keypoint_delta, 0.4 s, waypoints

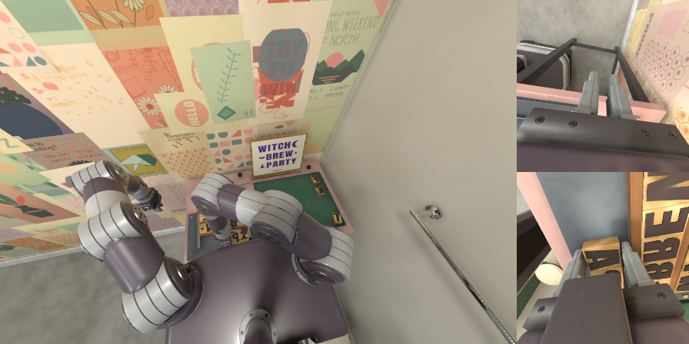R -146 872 219, 0 100 0, -21 0 98, 55. L -503 820 361, 0 100 0, -21 0 98, 17. Base. Head -12 54. Camera 903, 0 81 58, 100 0 0

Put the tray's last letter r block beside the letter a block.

R543463507484499500514499503 L500500500500500500500500500 B500500500
